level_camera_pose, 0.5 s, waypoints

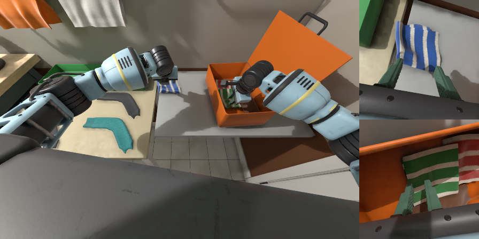R 261 458 414, -2 95 31, -9 -31 95, 22. L -65 418 510, -1 85 52, 100 0 3, 60. Base. Head 9 57. Camera 1299, 0 84 54, 100 0 0
R565614353498595531491469595022 L484605377499585552600500503060 B500500500 E500500

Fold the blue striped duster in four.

R564598352498594534491466594025
